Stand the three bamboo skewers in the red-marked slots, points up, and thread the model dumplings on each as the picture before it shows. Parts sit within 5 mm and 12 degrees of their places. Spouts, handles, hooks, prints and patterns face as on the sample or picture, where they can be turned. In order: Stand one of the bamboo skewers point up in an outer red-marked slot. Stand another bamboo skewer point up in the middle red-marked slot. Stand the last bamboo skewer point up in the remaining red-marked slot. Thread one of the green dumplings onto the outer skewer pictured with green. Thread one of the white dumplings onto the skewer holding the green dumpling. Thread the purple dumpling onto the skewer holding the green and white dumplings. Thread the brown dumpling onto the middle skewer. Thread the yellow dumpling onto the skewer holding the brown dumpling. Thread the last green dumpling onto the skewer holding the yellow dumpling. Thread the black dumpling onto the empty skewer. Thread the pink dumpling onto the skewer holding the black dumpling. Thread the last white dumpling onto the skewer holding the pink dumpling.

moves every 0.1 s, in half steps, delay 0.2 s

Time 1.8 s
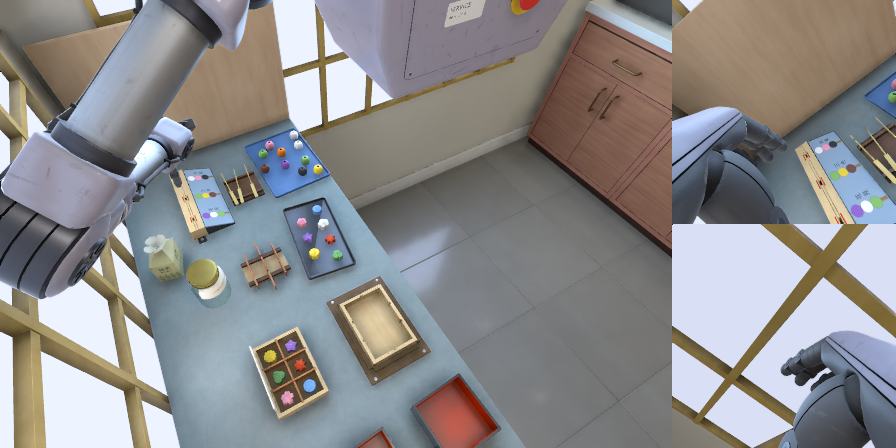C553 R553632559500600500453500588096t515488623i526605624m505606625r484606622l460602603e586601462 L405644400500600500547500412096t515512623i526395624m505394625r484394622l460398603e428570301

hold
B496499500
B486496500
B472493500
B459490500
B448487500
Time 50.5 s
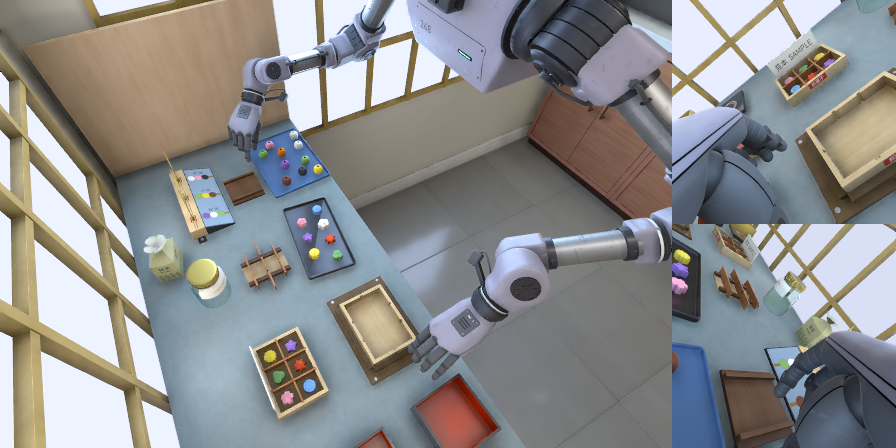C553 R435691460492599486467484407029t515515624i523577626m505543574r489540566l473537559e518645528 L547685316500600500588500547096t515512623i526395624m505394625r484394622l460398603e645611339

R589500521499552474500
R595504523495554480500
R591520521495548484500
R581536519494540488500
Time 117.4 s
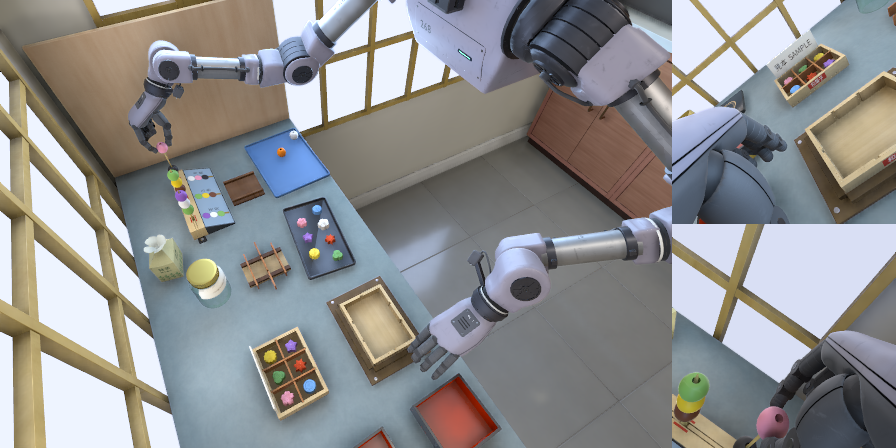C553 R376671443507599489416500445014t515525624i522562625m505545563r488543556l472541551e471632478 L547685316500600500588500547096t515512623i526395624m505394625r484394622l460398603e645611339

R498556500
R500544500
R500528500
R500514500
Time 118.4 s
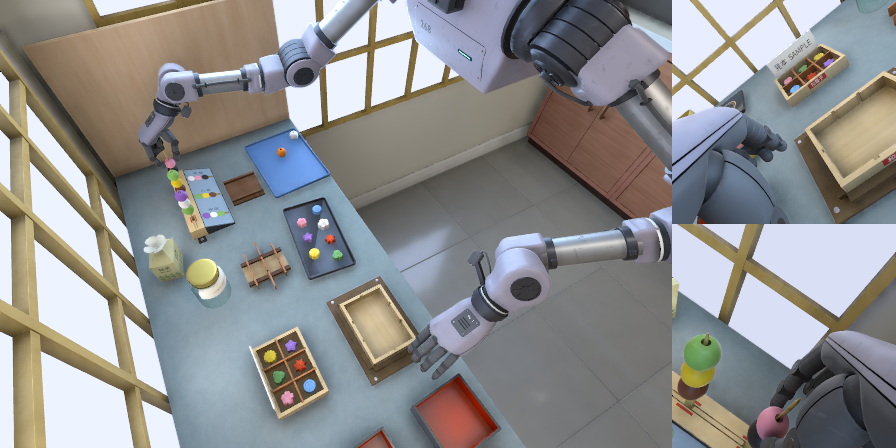C553 R376683443507599489416500445014t515525624i522562625m505545563r488543556l472541551e471632477 L547685316500600500588500547096t515512623i526395624m505394625r484394622l460398603e645611339

Rt500499500
Ri500501500
R500498500t500499500i500501500
R500482500t500495500i500505500m500500501
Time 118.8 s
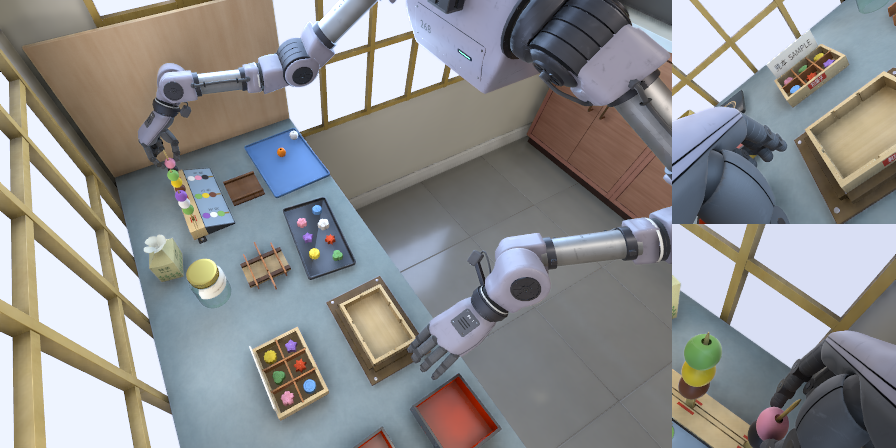C553 R376684443508599490417500444017t514523624i522564626m505545563r488543556l472541551e471631476 L547685316500600500588500547096t515512623i526395624m505394625r484394622l460398603e645611339

R500460500500502500500t501492500i501511500m500499505r500498505l500498504
R500432500t501492500i501512500m500498507r500497506l500499504
R506416504500502500500t501496500m500498508r500497507l500499504
R537434527500506500500t500499500m500500506r500499505l500499504
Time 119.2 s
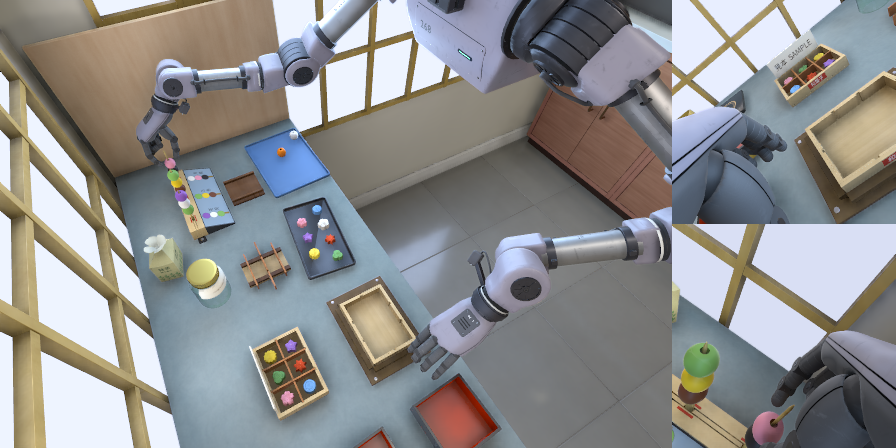C553 R376678443507599489416500445026t515517624i523571626m505544566r488541558l472539553e471632477 L547685316500600500588500547096t515512623i526395624m505394625r484394622l460398603e645611339

R574470553500512500500t500501500r500500504l500499504
R602508566498516498500l500499504
R606528566498518498500m500500501l500499502
R600534566500520498500
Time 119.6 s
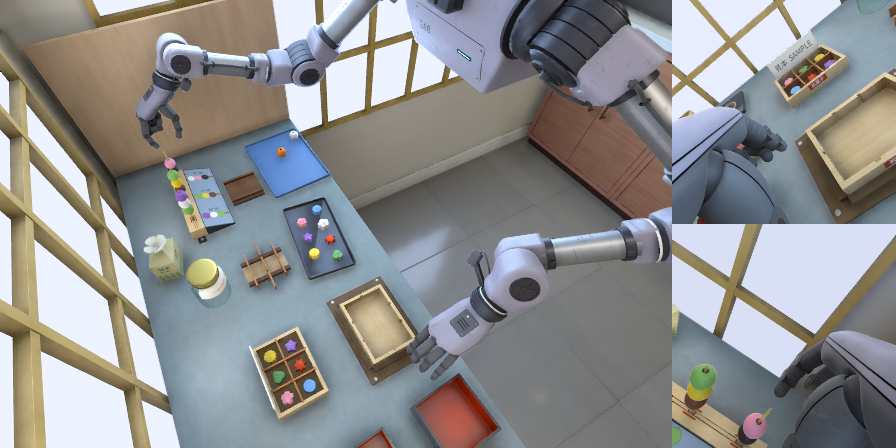C553 R386666450506599489413499451030t515515624i523577626m505544573r489540565l473538558e482642491 L546685316500600500588500547096t515512623i526395624m505394625r484394622l460398603e645611339

R602536568500522498500
R602536566500524500500
R602534566500524500500
R604534568498524498500
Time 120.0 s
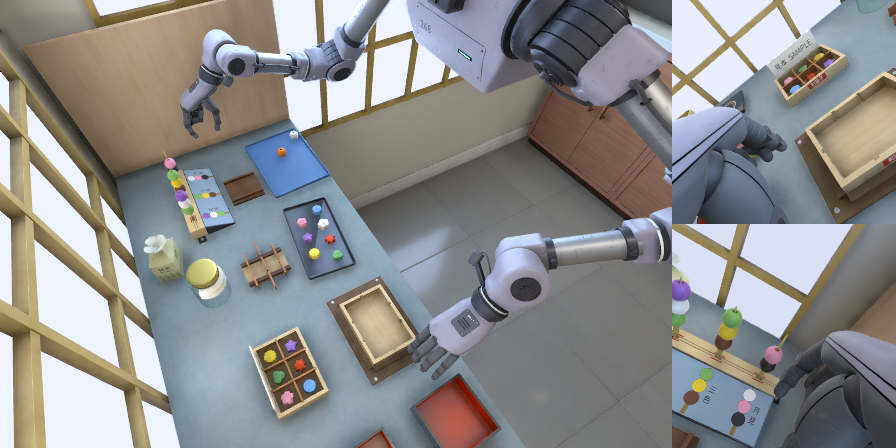C553 R408673465504599488406500465030t515516624i523577626m505544574r489540566l473538559e504648513 L547685316500600500588500547096t515512623i526395624m505394625r484394622l460398603e645611339

R600534566498524498500
R602534566500524498500
R604536566500522498500
R600538566500520500500
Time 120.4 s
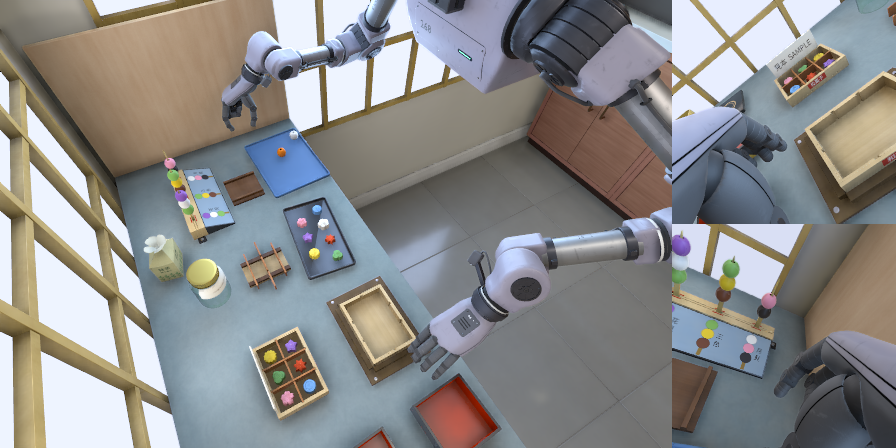C553 R430680479502599487401499483030t515516624i523577626m505544574r489540566l473538559e525640537 L546685316500600500588500547096t515512623i526395624m505394625r484394622l460398603e645611339

R596542564500520500500
R582552553500516498500
R563560540500512498500
R539556523
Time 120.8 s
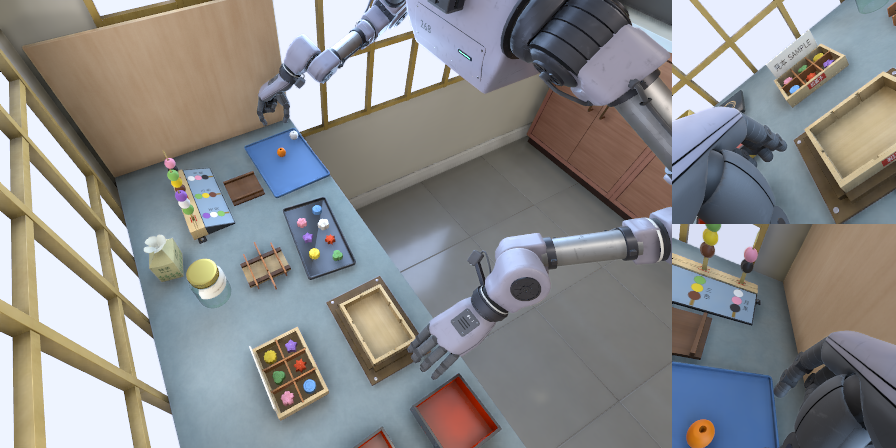C553 R451689493500599487400499498030t515516624i523577626m505544574r489540566l473538559e542627550 L547685316500600500588500547096t515512623i526395624m505394625r484394622l460398603e645611339

R518542511500504500500
R504524504
hold
hold
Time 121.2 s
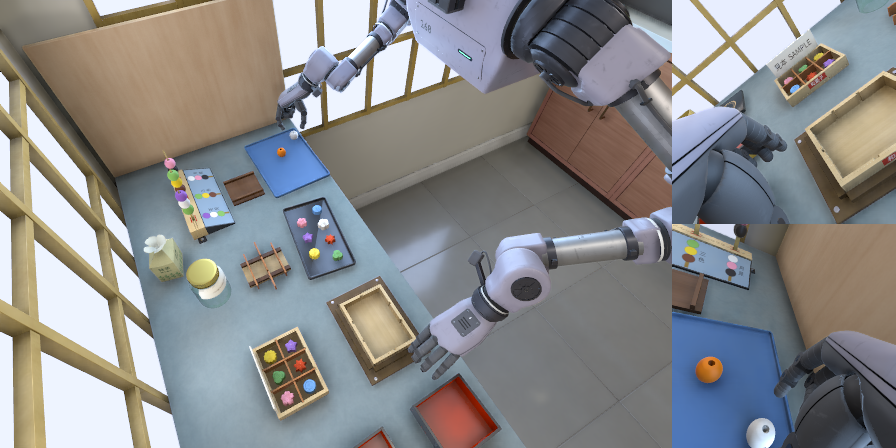C553 R458699498499599487400500504030t515516624i523577626m505544574r489540566l473538559e550630547 L547685316500600500588500547096t515512623i526395624m505394625r484394622l460398603e645611339

hold
R498514500t500502500i500498500
R498528500t500505500i500495500
R500532500
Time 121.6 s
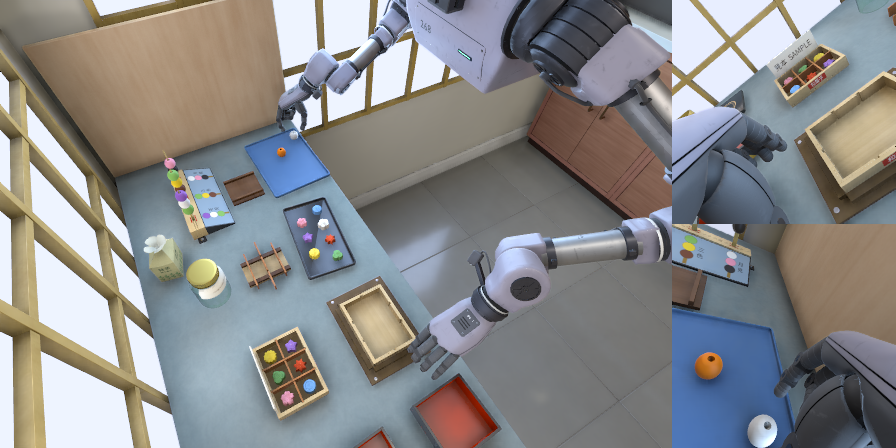C553 R458700498499599487400500503030t515516624i523577626m505544574r489540566l473538559e550631546 L547685316500600500588500547096t515512623i526395624m505394625r484394622l460398603e645611339

R500526500t500505500i500495500
R500514500t500504500i500495500
Rt500504500i500495500
R498500500t500499500i500495500
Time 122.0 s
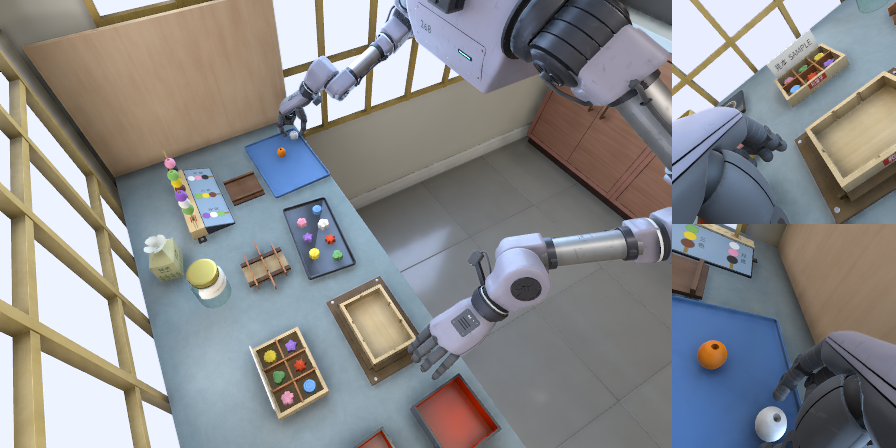C553 R458706498499599487400500504021t515521625i523571626m505544574r489540566l473538559e552634541 L547685316500600500588500547096t515512623i526395624m505394625r484394622l460398603e645611339

Ri500495500
Ri500495500
Ri500494500
Ri500494500
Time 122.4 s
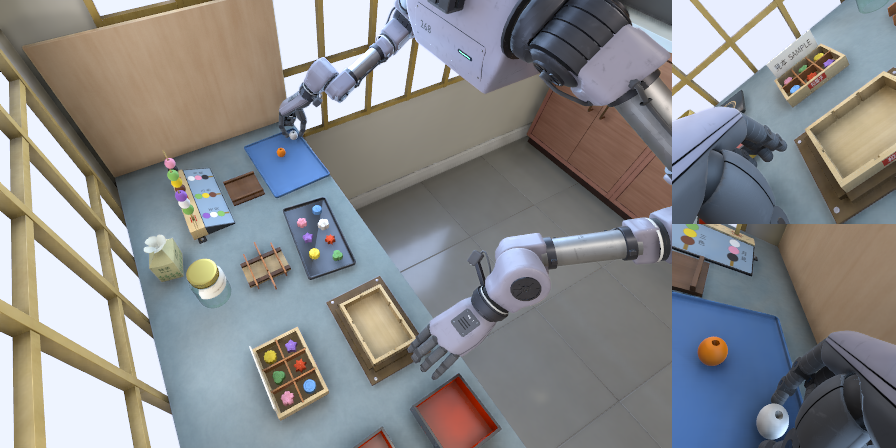C553 R458706498499599487400500503018t515521625i522565626m505544574r489540566l473538559e551634541 L547685316500600500588500547096t515512623i526395624m505394625r484394622l460398603e645611339

R500496500i500494500
R500482500t500504499i500498499
R498462498t501510499i500495498m500500499r500500499l500500499
R482438491500494500500t501514497i499491496m500500497r500500497l500500497
